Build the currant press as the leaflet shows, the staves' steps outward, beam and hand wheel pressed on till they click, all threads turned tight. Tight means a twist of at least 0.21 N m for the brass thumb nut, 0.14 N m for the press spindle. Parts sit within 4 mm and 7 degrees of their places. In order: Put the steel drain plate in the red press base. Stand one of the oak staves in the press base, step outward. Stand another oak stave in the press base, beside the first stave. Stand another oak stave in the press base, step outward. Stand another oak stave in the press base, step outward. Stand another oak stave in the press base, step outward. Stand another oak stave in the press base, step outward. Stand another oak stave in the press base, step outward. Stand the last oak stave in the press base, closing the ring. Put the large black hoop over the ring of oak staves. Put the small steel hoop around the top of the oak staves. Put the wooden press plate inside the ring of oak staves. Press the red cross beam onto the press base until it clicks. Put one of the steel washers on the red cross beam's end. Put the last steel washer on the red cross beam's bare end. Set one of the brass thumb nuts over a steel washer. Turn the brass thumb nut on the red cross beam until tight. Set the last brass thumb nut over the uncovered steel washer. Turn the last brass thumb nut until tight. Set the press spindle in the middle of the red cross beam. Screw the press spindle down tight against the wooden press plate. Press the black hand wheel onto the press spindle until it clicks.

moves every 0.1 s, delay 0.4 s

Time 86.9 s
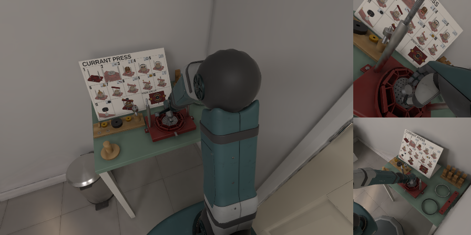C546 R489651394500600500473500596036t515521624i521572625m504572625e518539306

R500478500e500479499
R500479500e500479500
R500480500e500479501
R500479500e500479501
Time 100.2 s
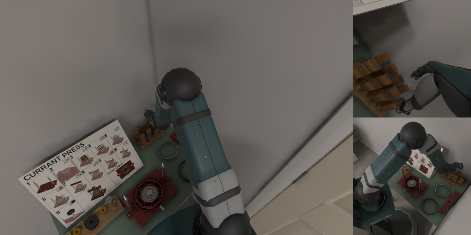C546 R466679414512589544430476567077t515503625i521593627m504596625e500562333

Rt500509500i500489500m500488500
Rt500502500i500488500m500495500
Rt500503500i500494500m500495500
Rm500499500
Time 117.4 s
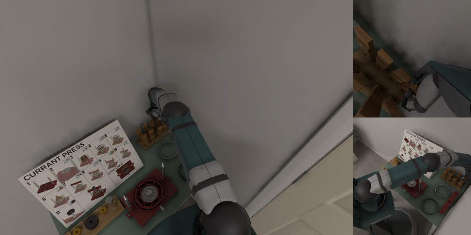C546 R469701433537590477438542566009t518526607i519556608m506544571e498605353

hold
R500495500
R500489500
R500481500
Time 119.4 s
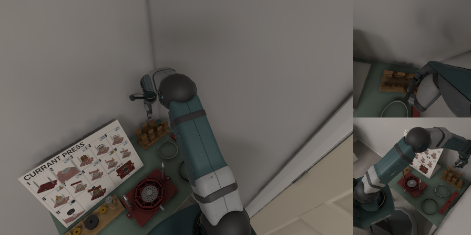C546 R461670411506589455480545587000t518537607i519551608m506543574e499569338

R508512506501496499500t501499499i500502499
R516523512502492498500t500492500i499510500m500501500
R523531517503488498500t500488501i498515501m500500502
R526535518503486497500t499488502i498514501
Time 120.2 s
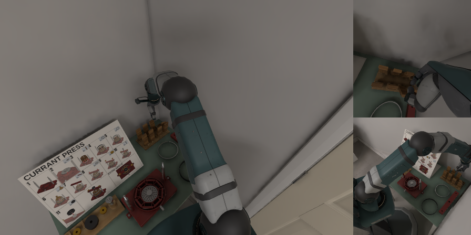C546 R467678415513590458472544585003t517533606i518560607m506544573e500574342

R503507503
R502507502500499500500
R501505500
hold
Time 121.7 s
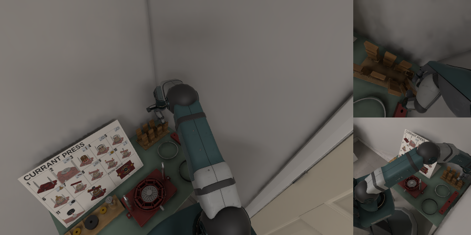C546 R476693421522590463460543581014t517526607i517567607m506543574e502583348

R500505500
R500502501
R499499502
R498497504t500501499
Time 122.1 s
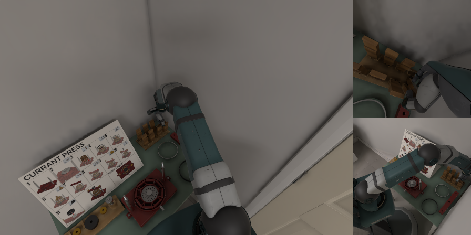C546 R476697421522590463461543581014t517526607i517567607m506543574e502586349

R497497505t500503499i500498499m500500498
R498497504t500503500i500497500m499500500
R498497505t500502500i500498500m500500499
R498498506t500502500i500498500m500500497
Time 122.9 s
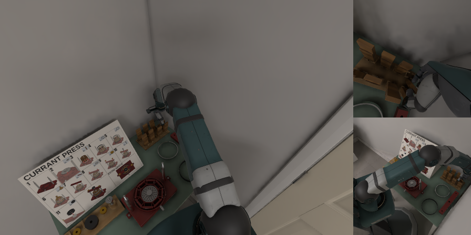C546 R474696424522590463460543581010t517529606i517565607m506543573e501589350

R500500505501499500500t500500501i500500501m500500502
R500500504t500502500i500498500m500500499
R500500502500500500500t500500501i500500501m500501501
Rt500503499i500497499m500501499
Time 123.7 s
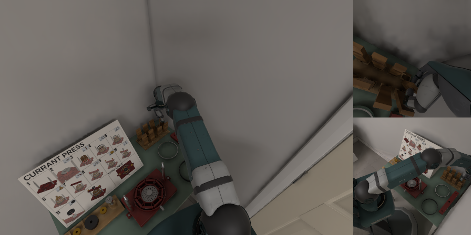C546 R475697428522591464460542581008t517531606i518563608m506543573e501594352

Rm500500497
Ri500498499
Ri500498500m500500497
Rm500500497
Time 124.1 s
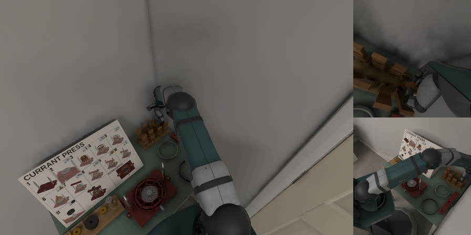C546 R475696428522591464460542581005t518532606i518561607m506543573e502594352

Rt500501500i500499500m500500498
Ri500501500m500500501
Rt500498500i500502500
R501500500t500496501i500504499
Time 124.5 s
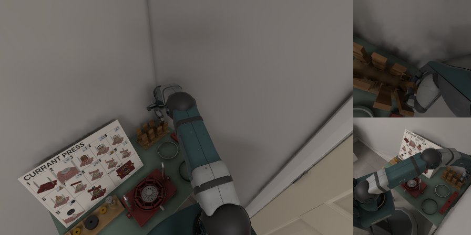C546 R475696428522591464460542581004t517533606i518560607m506544569e502594352

Rt499494502i499505500
Rt500492501i499508500m500500502
Rm500500503
Rt500496499i499504501m500500504
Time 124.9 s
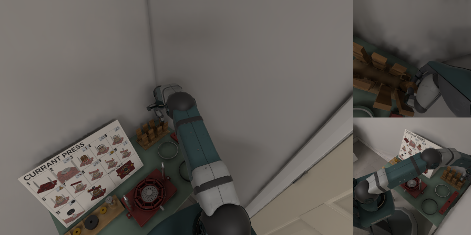C546 R475696428522591464460542581005t517532606i518561607m506544569e502594352

hold
Ri500501501
R500500500500501500500
R500501501500507501500
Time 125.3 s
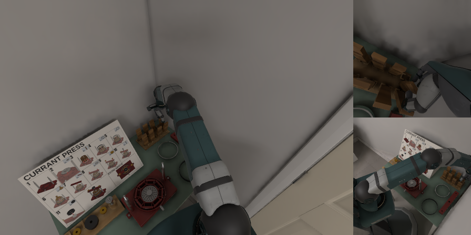C546 R475696428522591464460542581017t517524607i517569607m506544572e502593352

R500503501499514503500
R500503500499517503500
R500503500499516503500
R500505500499510502500
R501508500
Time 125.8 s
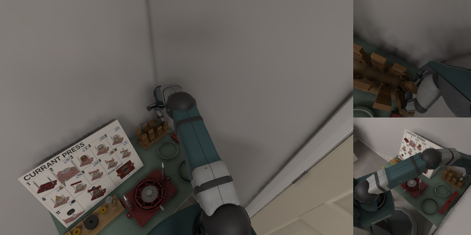C546 R475697428520591463463542583019t517523606i517570608m506544574e502594352

R500509500
R500508500
R500506500
R500504500
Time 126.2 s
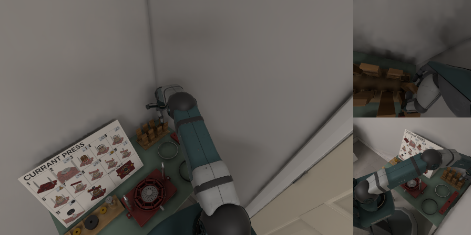C546 R474698428508591458479542588019t517523606i517570608m506544574e502594352

hold
R500500500
Rt500505500i500495500
hold
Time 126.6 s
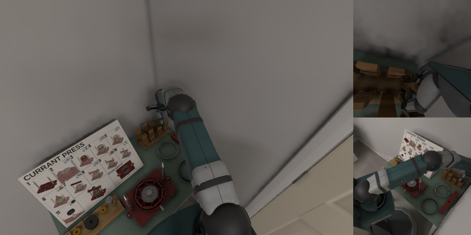C546 R474702428508590458479543588019t517523606i517570608m506544574e502597353

Ri500495500
Ri501495500
Rt500497500i501495500
Ri501495500
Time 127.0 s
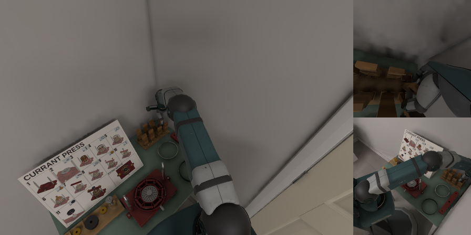C546 R474702428508590458479543588016t517525606i517568608m506544574e502597353

Ri501495500
Ri500495500
Ri500495500
Ri500495500
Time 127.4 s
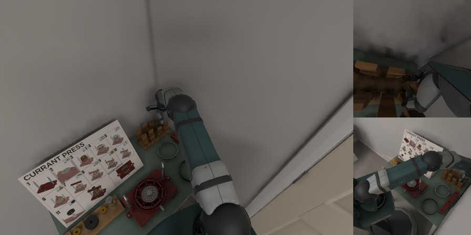C546 R474702428508590458479543588011t517526606i518562608m506544574e502597353

Ri501494499
Rt500502500i500498499
Rt500504499i500498498m500500497
R500500501
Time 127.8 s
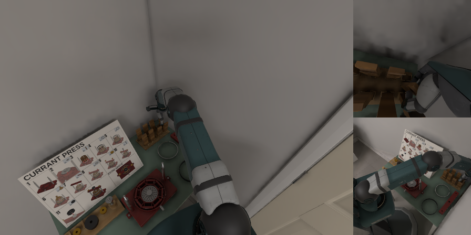C546 R474702428508590458479543588011t517524606i518557608m506544574e502597353

R500500502i501497498m500500497
Rt500501499m500500497
hold
Rm500500497
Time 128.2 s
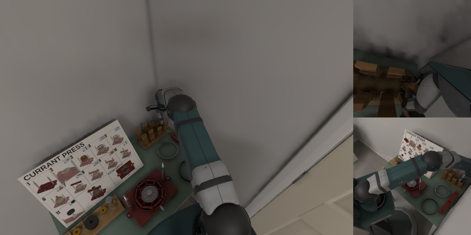C546 R474702428508591458479542588009t517526607i518556609m506544573e502597353

hold
hold
R500495500
R500489500
R500481500m500500498
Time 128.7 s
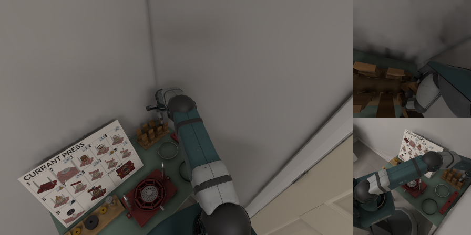C546 R474702429508591458479543588009t518526606i519556608m506544568e502598353

R500473500
R500461500
R500451499500501500500
R498446494499505501500
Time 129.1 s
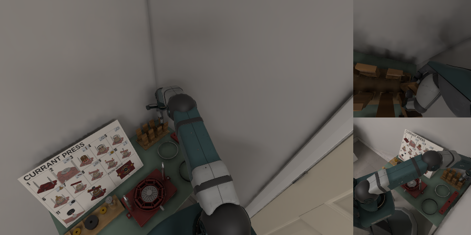C546 R474699429508590458479543588009t518526606i519556608m506544568e502596352

R495449486498509502500
R490466472496517503500
R485484460494525504500
R483500453492529504500
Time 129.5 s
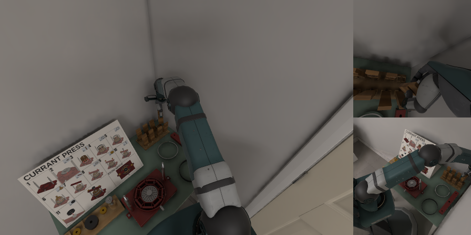C546 R474682428507591458480542589009t518526606i519555608m506544566e503586350

R483509452492530503500
R483513450493529502500
R484514449493529502500
R486513447494529501500
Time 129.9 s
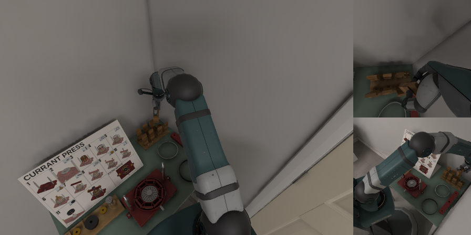C546 R468670415490588454503547588009t518526606i519555608m506544566e503571341

R488513446494529500500
R491513445494528499500
R493513444494528498500
R495512443495527498500
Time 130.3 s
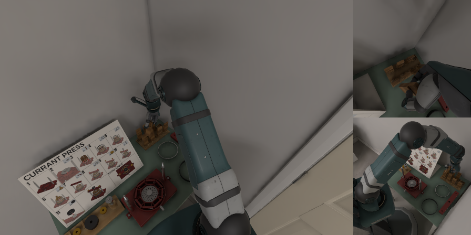C546 R461675394467583454537556574009t518526606i519555608m506544566e500562333

R497512443495526497500
R499512443496525496500
R500511443496524496500
R501511443497523495500
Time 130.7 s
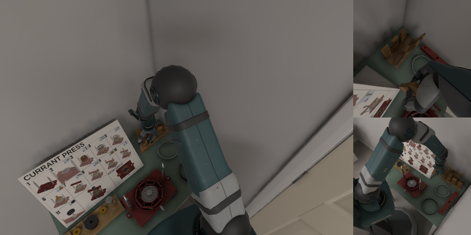C546 R456680371451580465563560549009t518526606i519555608m506544566e497555324

R501511444498521495500
R500509451499517495500
R500508460499513495500
R501506474499508496500
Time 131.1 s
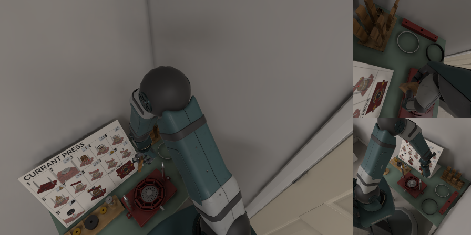C546 R456685347445581480579558520009t518526606i519555608m506544566e493550315

R501505485500505498500
R501505493
R501505496500501499500
R501504498
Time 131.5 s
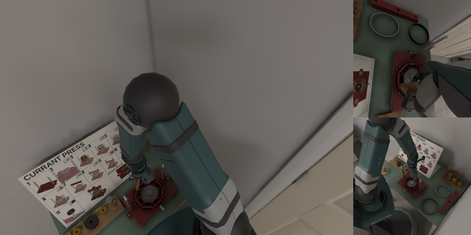C546 R455689328447585491585553500009t518526606i519555608m506544566e487549307

hold
R500500501500500500500
Rt500502499i500499499
hold
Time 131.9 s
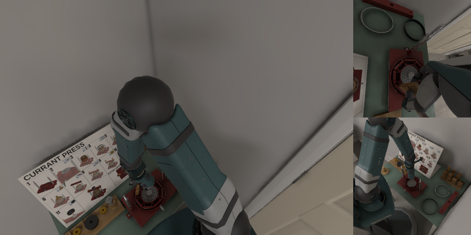C546 R456691325448585493586552497009t518526606i519555608m506544566e485550306

hold
hold
R500503499500498500500
R499506499500496500500
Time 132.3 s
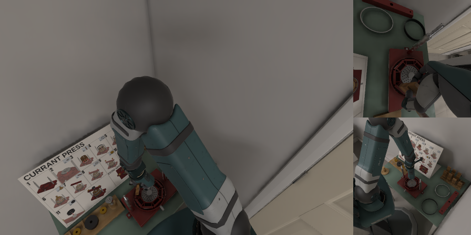C546 R456692325448585493586552496009t518526606i519555608m506544566e484550306

R499506500
R500504500500499500500
R502503502
R503503503500501500500
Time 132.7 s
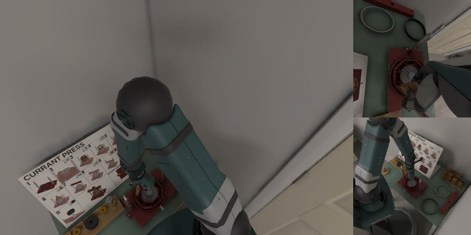C546 R456693325448585492586552498009t518526606i519556608m506544566e484550306

R503502503
R502502502500501500500
R500504499
R498507498500499500500
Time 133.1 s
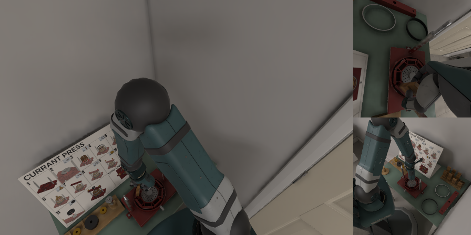C546 R456694325448585491586552499009t518526606i519556608m506544566e483552307

R495507497499498498500i500499500
R494506497497498496500
R493503497496498495500
R494501497496498495500
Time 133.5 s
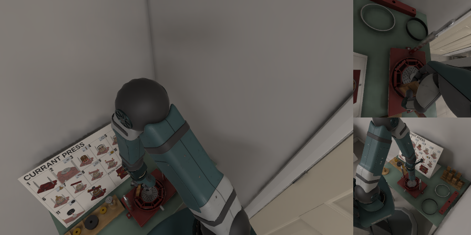C546 R456696326448585491585552498009t518526606i519555607m506545566e482552308

R496500498
R499500500499499499500
R500500501
hold
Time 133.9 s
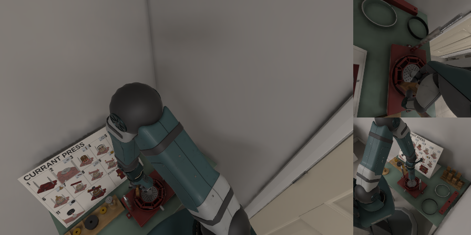C546 R454698324453587486588547499009t518526607i519557608m506544566e479555309

hold
Rt499501499
Rt500500499i500499500
Rt500499500i500501500
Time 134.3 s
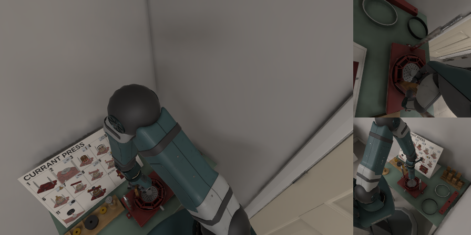C546 R453698324455588484589545499009t518526607i519557608m506544566e478556309

Rt500497500i500503500
Rt499495500i499505500
Rt498489501i498516499m500499504
Rt499494500m500500506
Rt500500499m500500506
Rm500500504
Rm500500503
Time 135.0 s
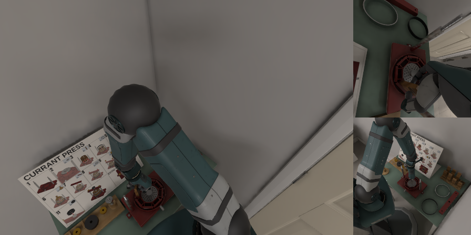C546 R453698324455588484589545499016t517522607i518561608m506544566e478556309

Rt500501500
Ri500499500
hold
hold
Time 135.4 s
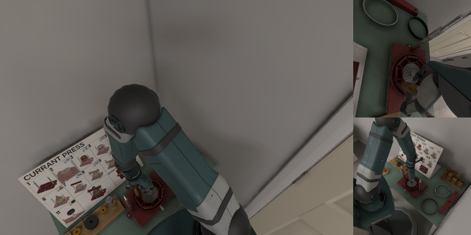C546 R453698324455588484589545499024t517520606i516574607m506543573e478556309

R500492500
R500482500
R500468502500499501500
R500461507500496502500t500502500
R496469525499484507500t500503500i500498500m500500499
R493484545500472511500i500497500m499500500
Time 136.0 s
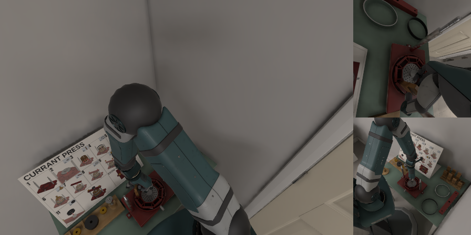C546 R453696324455588484589545499023t517520606i517573607m506544574e479555308

R491495556501464512500i500498500
R491499557503461511500t500499500i500500501m500500501
R491500556505459510500t500501500i500498500m500500499
R491500556507458509500t500499500i500500501m501500500
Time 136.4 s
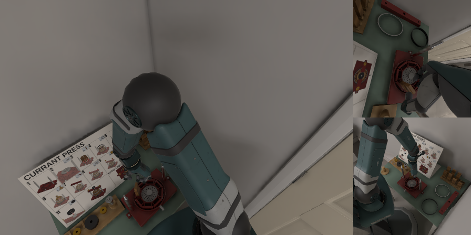C546 R452682331452585477585551513021t517522606i517572607m506544574e488547305

R491500555509457507500t500502500i500497499m500500499
R491500553510456505500t501500500i500501500m500500501
R492501552511456503500
R492501551511457501500i500501500
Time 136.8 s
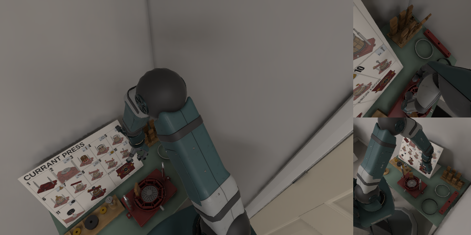C546 R449681353460580454556560557019t517523606i517570608m506544574e491551315

R492501550512457500500
R492501549513457499500t499500500
R493502548514458498500
R493503546514460496500
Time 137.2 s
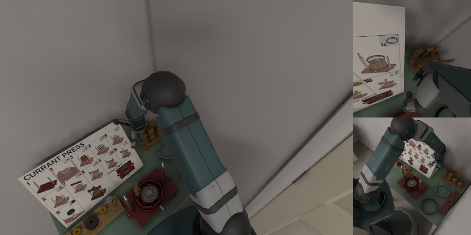C546 R447682375487585448506553585019t517523606i517571608m506544574e491559325

R495508536511468496500
R497512524508479497500
R499512512505489499500
R500510504
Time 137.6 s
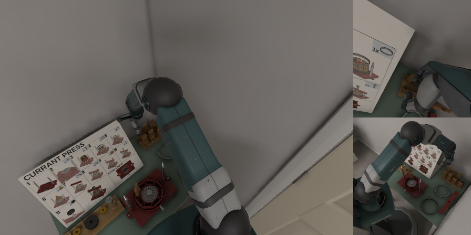C546 R445682396517592466455538581019t517523606i517570608m506544574e489567332

R500506500
hold
hold
hold
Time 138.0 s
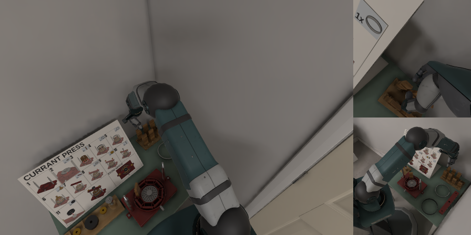C546 R444686406528594481436533569019t517523606i517570608m506544574e488575337

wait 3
R497510502
R495520503
R495527503
R498528501
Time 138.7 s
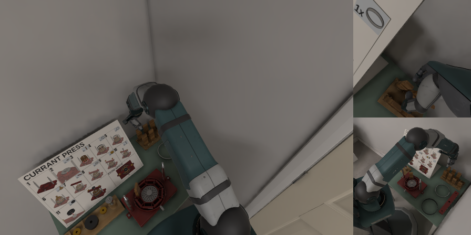C546 R444688406528594482436532569019t517523606i517570608m506544574e488576337

R500524500
R501519500
R500510501
R500504500
